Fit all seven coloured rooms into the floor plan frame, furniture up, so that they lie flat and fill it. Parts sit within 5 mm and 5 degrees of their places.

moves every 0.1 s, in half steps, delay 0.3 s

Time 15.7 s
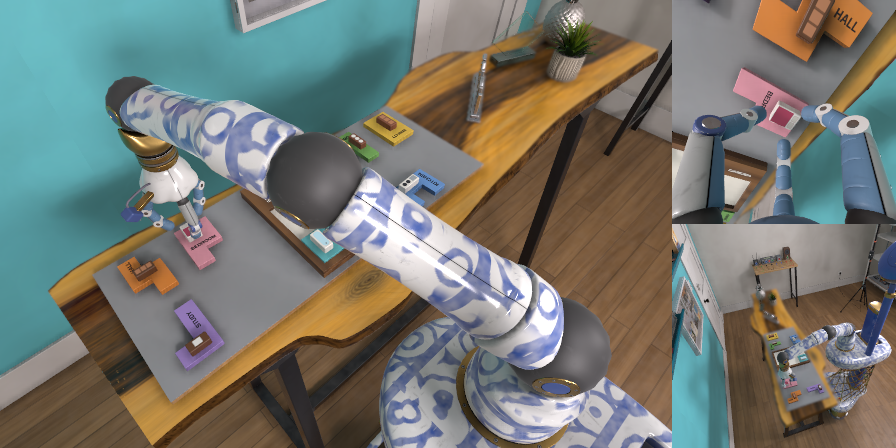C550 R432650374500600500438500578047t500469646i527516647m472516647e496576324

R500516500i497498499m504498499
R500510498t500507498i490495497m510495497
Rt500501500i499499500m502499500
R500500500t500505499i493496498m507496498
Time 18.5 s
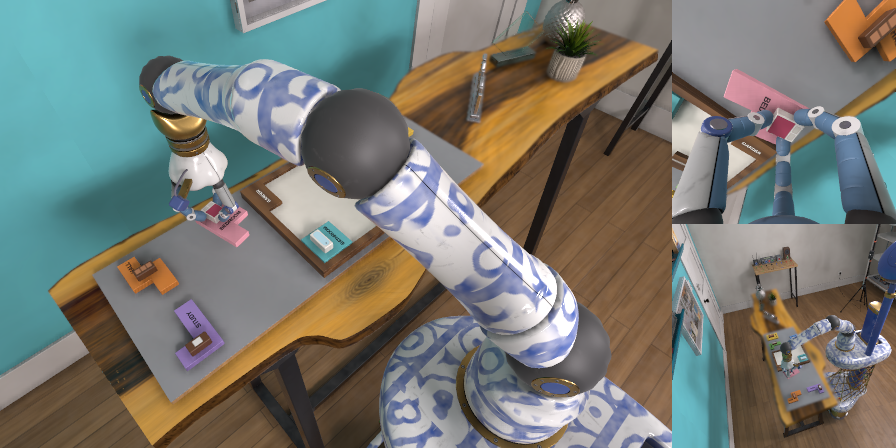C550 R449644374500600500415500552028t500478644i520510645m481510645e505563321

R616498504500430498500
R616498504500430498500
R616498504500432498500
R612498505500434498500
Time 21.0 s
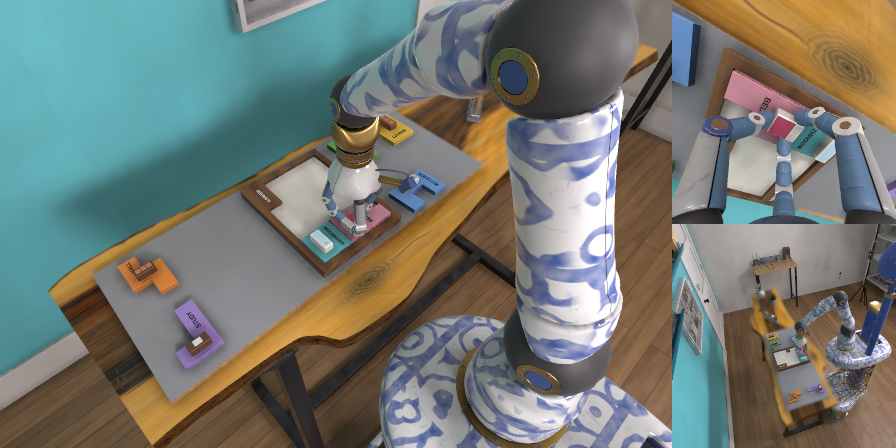C550 R508653375500600498424499435028t500479645i519511645m481511645e541541320

R500502498
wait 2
Rt500504498i490497496m509497496
Rt500501500i499500500m501500500
Rt500499500i501500500m499500500
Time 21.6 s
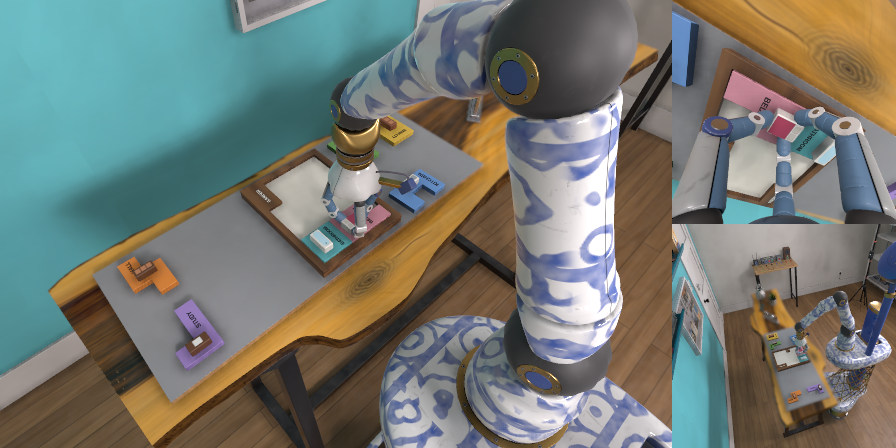C550 R508653375500600498424499435030t500477645i520511645m480511645e541541320

Rt500499500i501501500m499501500
Rt500498500i501501500m499501500
hold
R500496500i501501500m500501500
R500486500m500501500
R500474500
R500464500500502500500
R488468498500510500500t500498501i501501501m499501501
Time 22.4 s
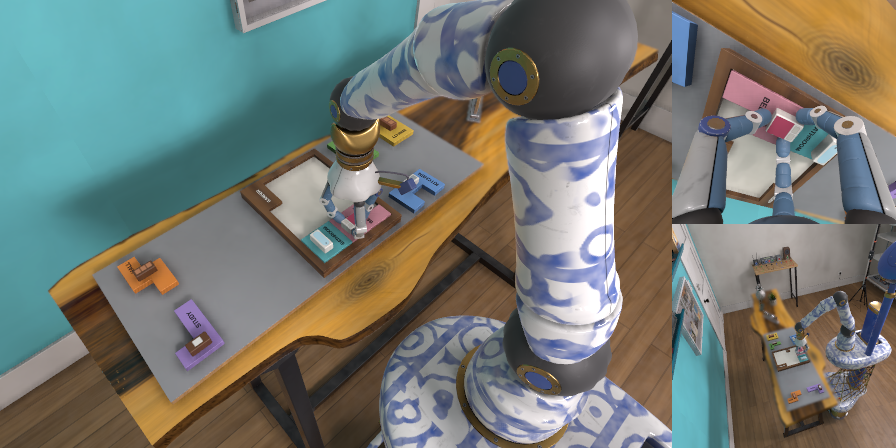C550 R508653375500600498424499435034t500475645i522512645m478512645e541541320

R466482491500522500500t500503499i494497498m506497498
R435494484500540500500t500499501i500501501m500501501
R405498478500562500500t500502500i497499499m503499499e451514496
R386500473500574500500t500507498i492495497m509495497
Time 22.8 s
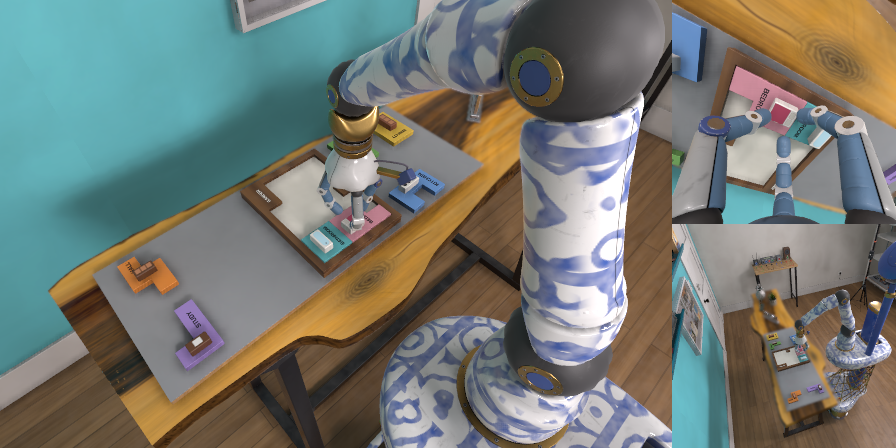C550 R506647374500600498421499439035t500474645i522512646m478512646e544540318

R380500470500580500500t500500501i500500501m501500500
R380500470500582502500t500504499i495497499m505497499
R378500471500582502500t500495502i506503503m493504503
R376500469500582502500i505503502
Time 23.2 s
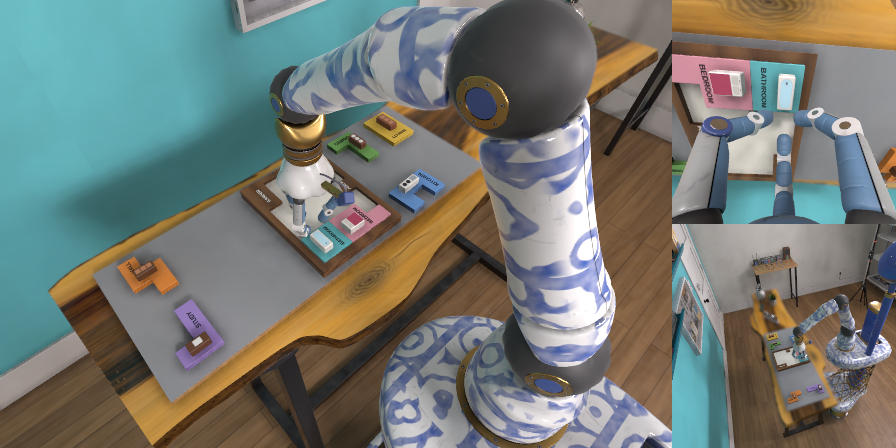C550 R485646369500600498402500481023t500479645i516509644m484509644e534543317

R376500471500582502500m494503502
R378500471500582502500e418560481
R378500471500582500500
R378502471500582500500
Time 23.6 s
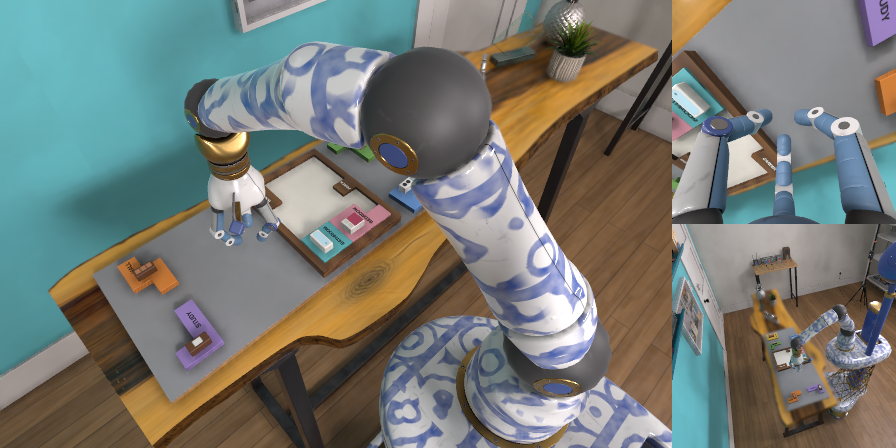C550 R459646363500600499409501541032t500475646i520512646m480512646e518551315

R381504474500580502500
R397510478500568502500
R425518484500552502500
R454520491498532502500
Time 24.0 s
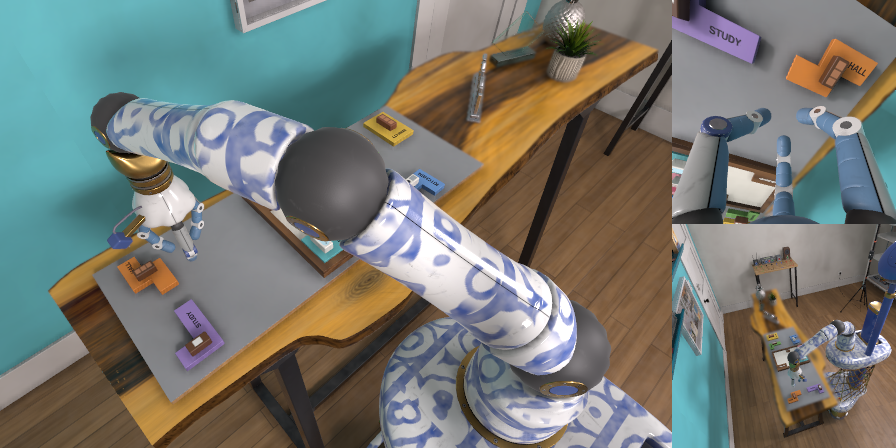C550 R432646357501600499449501586034t500475647i522513647m478512646e500566312

R480514499498514502500
R494506503500504502500
R500502502500502502500
hold
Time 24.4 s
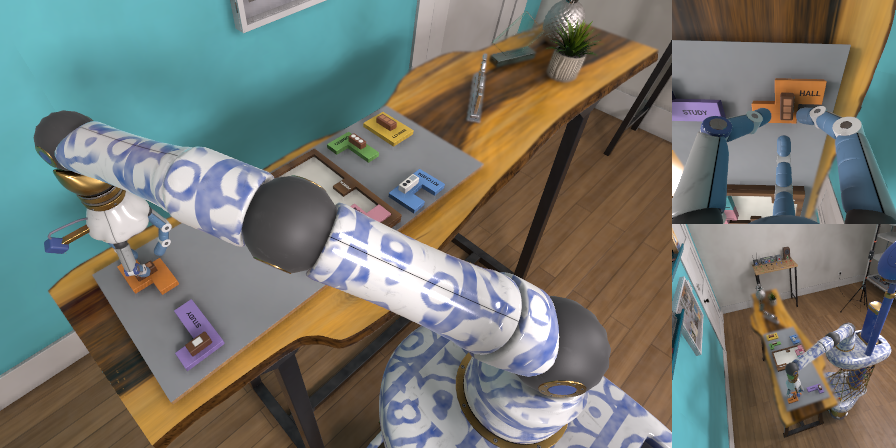C550 R418650353501600499480501598035t500475647i522513647m478512646e489583315

R500498502
hold
hold
R500510500
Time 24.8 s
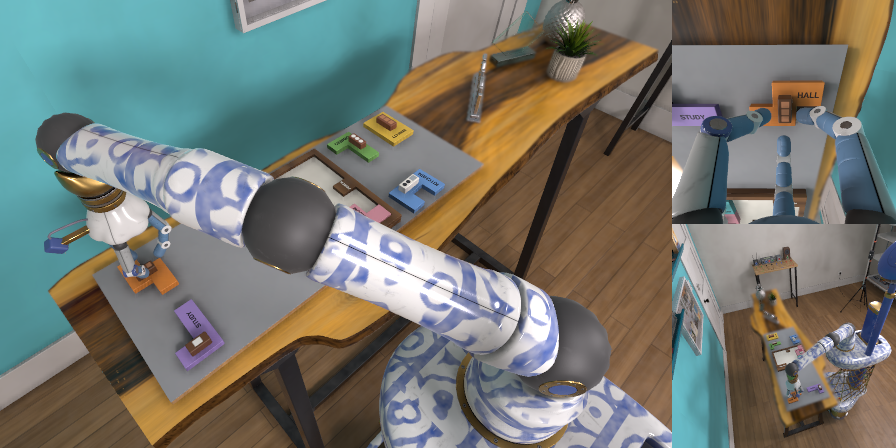C550 R418651353501600499481501598035t500475647i522513647m478512646e489584316

R500520502
R500524502
R500522502500498502500t500503500i497499500m502499500
R502516500t500502499i497498499m503498499
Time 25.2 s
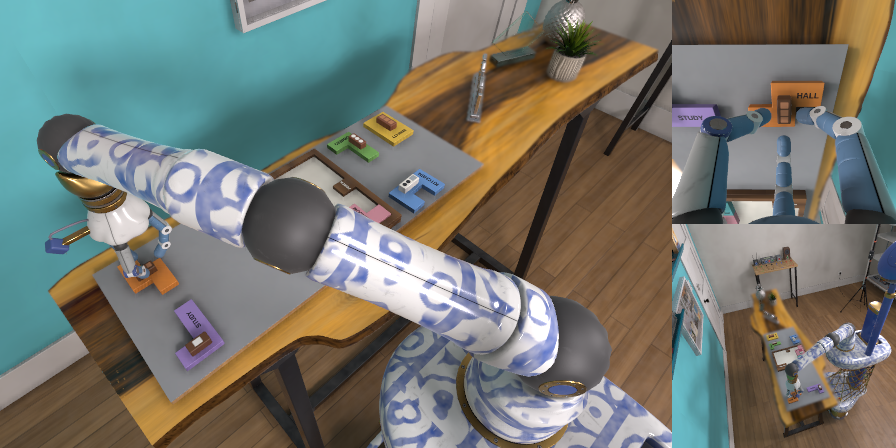C550 R417652354501600499481501598035t500475647i522513647m478512646e489584316

R500508500t500507497i491494496m509495496
Rt500501500i499499500m501500500
Rt500505499i494496498m506497498
Rt500506498i492496497m507496497
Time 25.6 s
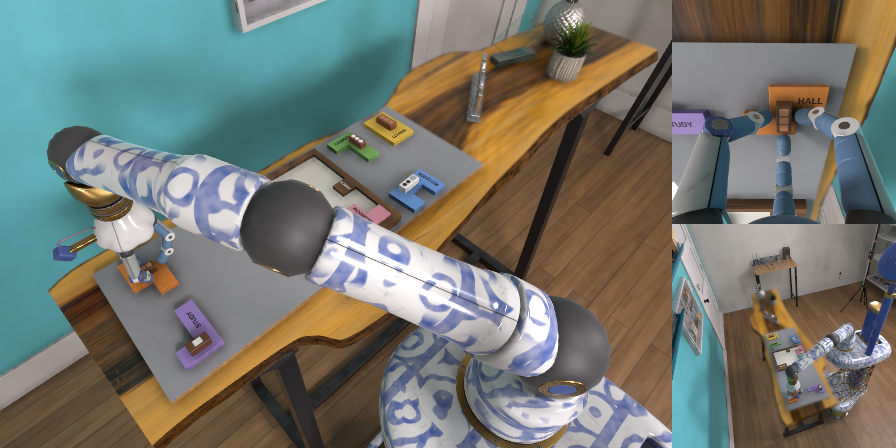C550 R418656354500600499480501598030t500477646i519511646m480511646e489584315

Rt500512495i486492492m514492493
Rt500512495i486491492m513492493
R500488500t500507497i493495496m506496497
R500476500i493494497m505497498
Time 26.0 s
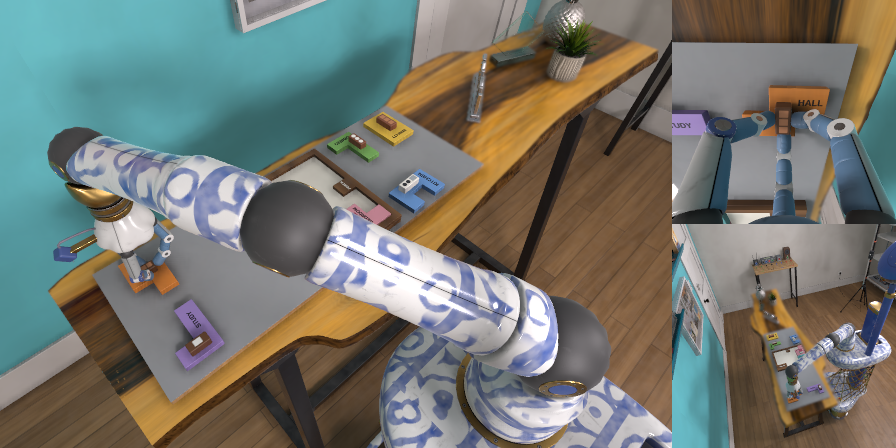C550 R417656354500600499480501598018t500481645i514508644m487508644e489585315

R502458500
R502446500i493494496
R502452500
R500464500
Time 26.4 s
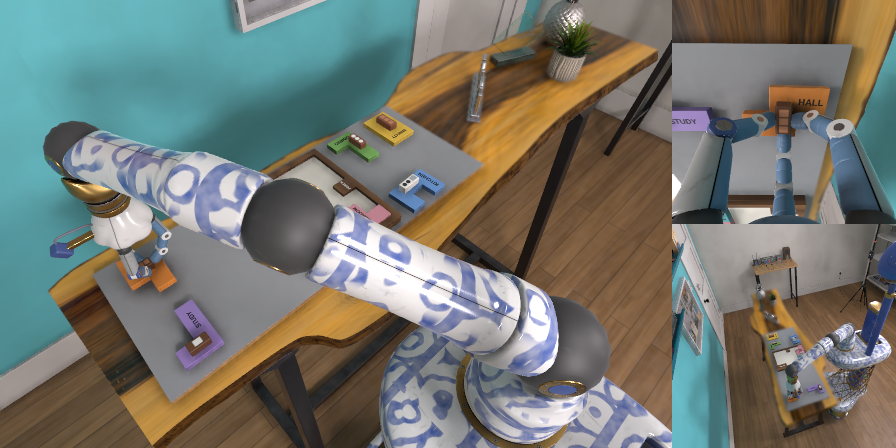C550 R417653354500600499480501598016t500482645i513508644m488507644e489584315

R500480500t500508497i491492495m507496496
Rt500509496i490491493m509495495
Rt500511495i488490492m511494494
hold
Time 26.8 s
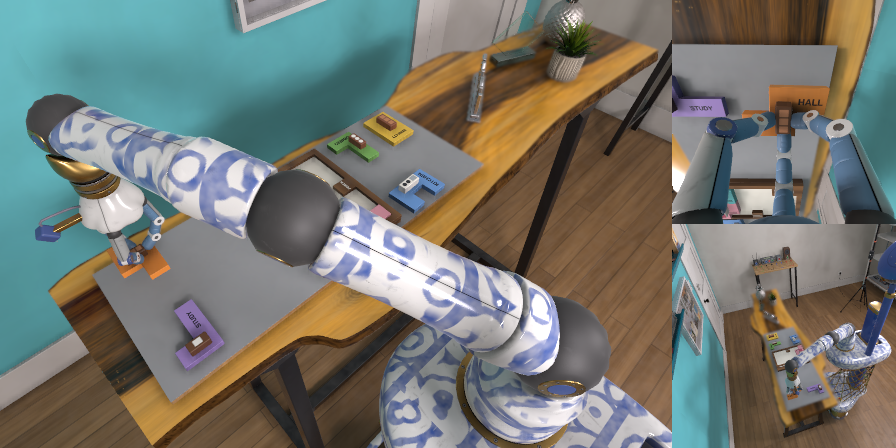C550 R417644354500600499480501598016t500482645i513508644m488507644e490582317

hold
R507498503
R520498509m509494495
R546498521
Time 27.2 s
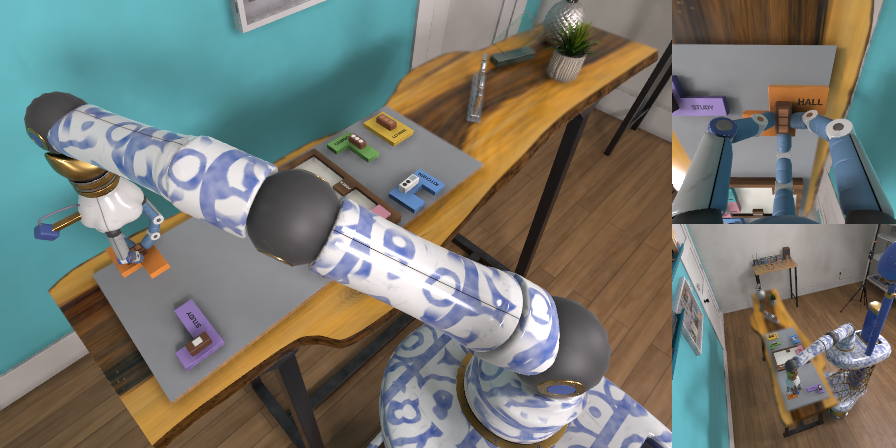C550 R418643354500600499480501598015t500482645i513508644m488507643e490582317

R574500533
R598498543t500510496i491491494m508496496e548426482
R609498550t500511495i489489493m510495495e553430490
R614498553500500500500i489489492e555438500
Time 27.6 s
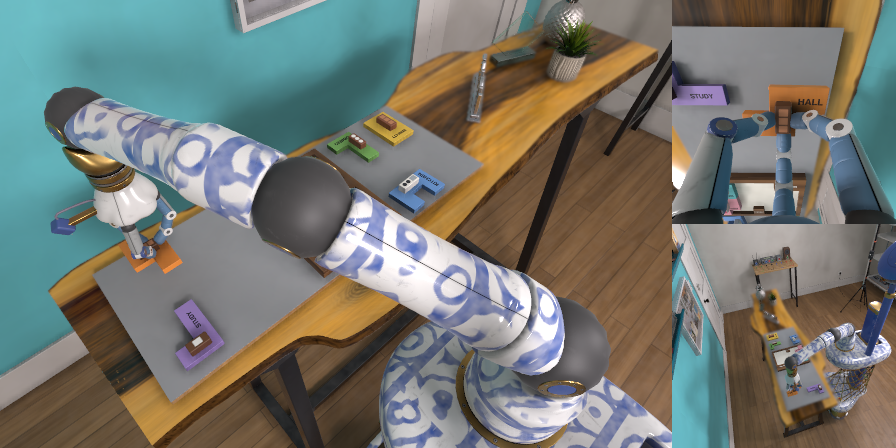C550 R424643357500600499480501598015t500482645i513508644m488507643e493577315

R616500553498500500500e554448506
R616500553m508494495
R616498553
R616498553500498498500
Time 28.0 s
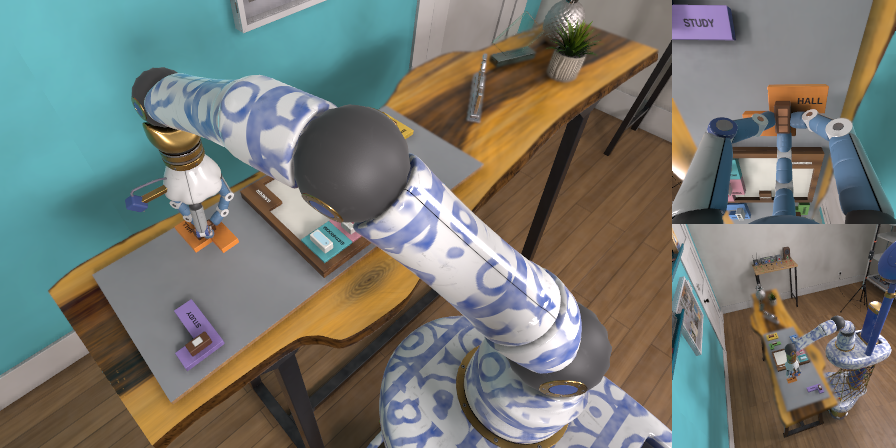C550 R448643368498600499480501598015t500482645i514507644m489507643e504562313

R616498553
R614500553500500500500
R614500553498500500500
R611498549
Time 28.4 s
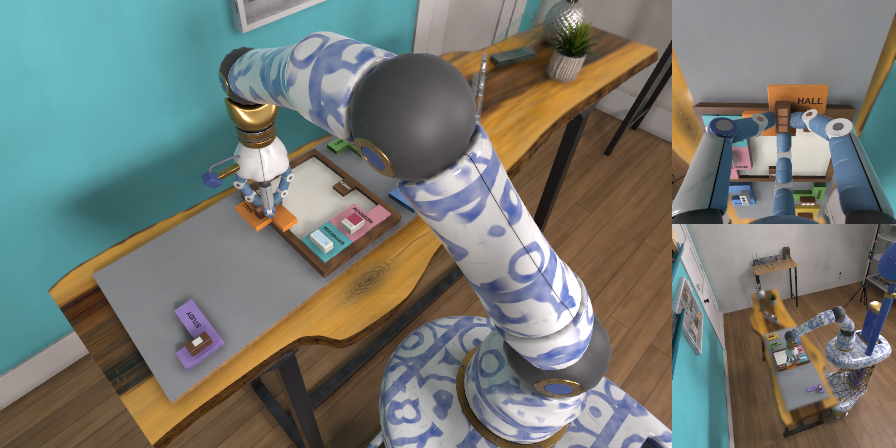C550 R473643379498600498479502598015t500482645i514507644m489507643e516553316

R605498548
R583504538t500510495i492491494m505496497
R557510525t500508496i493492495m503497498e506502513
R528520514500500500500i494493496m502498498e495506509
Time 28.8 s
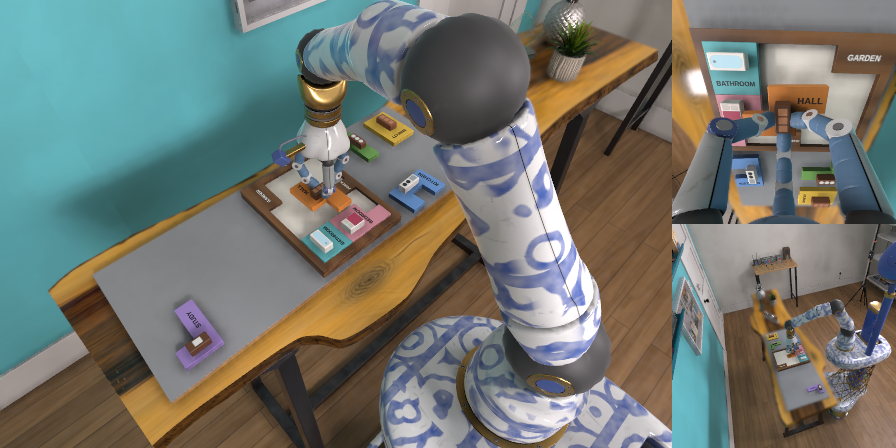C550 R497643390497600497479502598015t500482645i514507644m489507643e526548321

R509526505
R502522502
R500514500
hold
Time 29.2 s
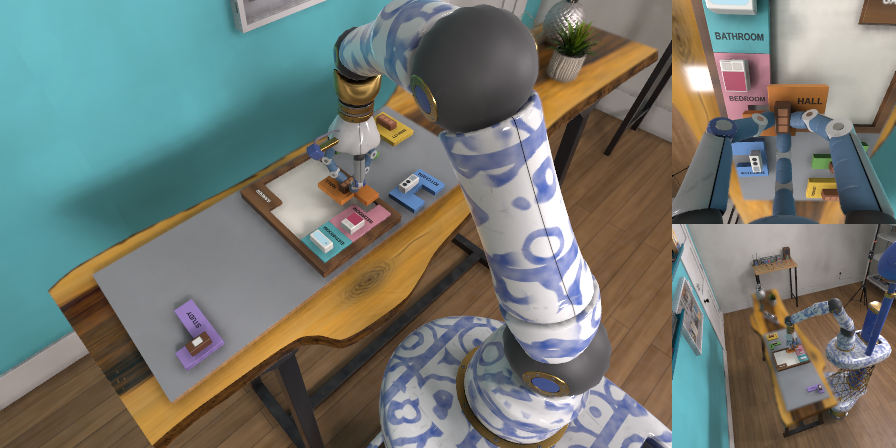C550 R508646394497600497479503598016t500482645i514507644m488507643e529548325

hold
hold
R500502500500502500500
R500504502498504500500
R502506502
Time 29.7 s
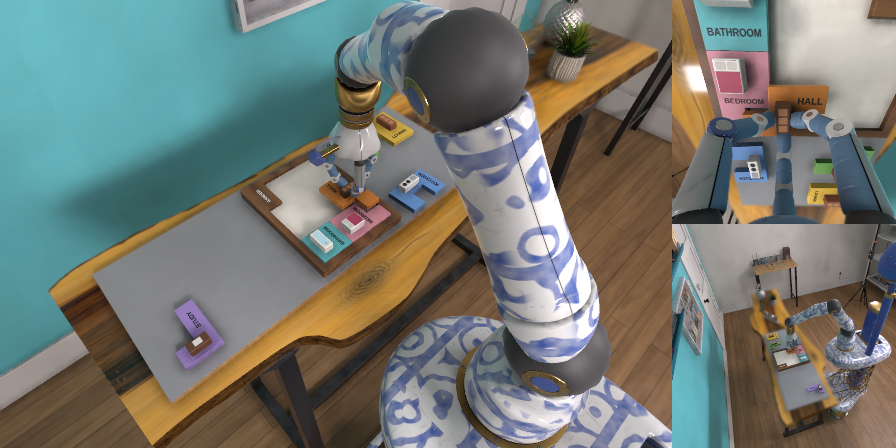C550 R508649394497600497479503598016t500482645i514507644m488507643e527549326

R500510502
R500512500
R500512500i494492495m502498499
R502510502
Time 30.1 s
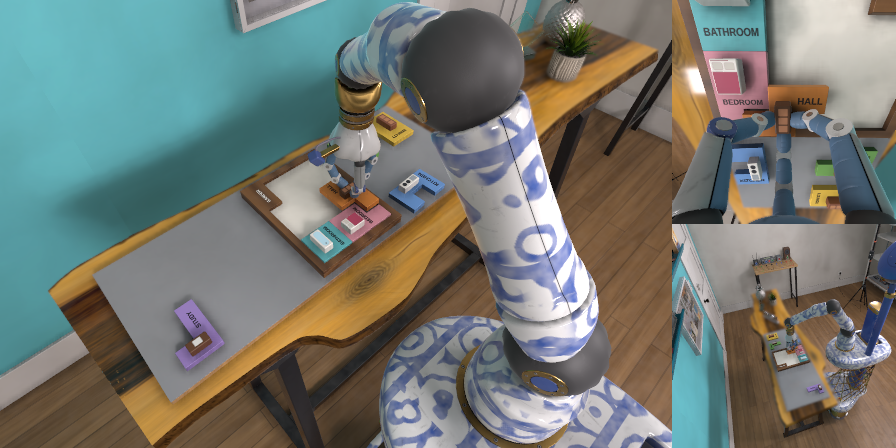C550 R508650395497600496481503598016t500482645i514507644m488507643e527549327

R502506502
R502504502
R500504500
R500502500
